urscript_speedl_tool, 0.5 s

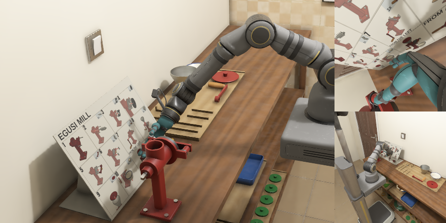R -125 762 1218, -41 0 -91, -38 91 17, 81, tips 8 -10 102, 18 83 105, 3 84 105. Base. Camera 909, -4 47 88, 100 8 0

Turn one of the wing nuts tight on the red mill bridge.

speedl(in_tool([-0.056, 0.025, 0.000, 0.00, 0.00, 0.00]), a=5)
rq_move(18)
set_thumb([0.005, 0.012, 0.003])
set_index([0.000, 0.000, 0.000])
set_middle([0.000, 0.000, 0.000])
set_base([0.000, 0.000, 0.000])
